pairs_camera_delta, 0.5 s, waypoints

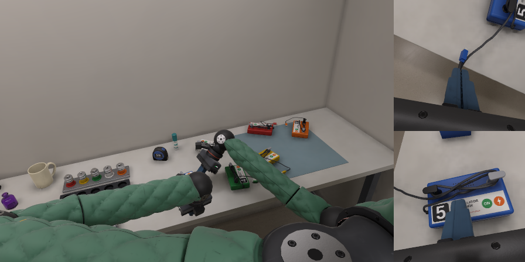R -5 205 1168, -57 80 16, -44 -46 77, 0. L -19 291 989, -11 60 79, 88 -31 35, 0. Camera 845, -8 -84 -54

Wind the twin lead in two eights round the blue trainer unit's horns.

R: position x=+1 y=+8 z=+3 rotation rx=-0.2 ry=+0.3 rz=-0.7 grip=+1 | L: position x=-92 y=-48 z=+5 rotation rx=-1.0 ry=-1.4 rz=-0.9
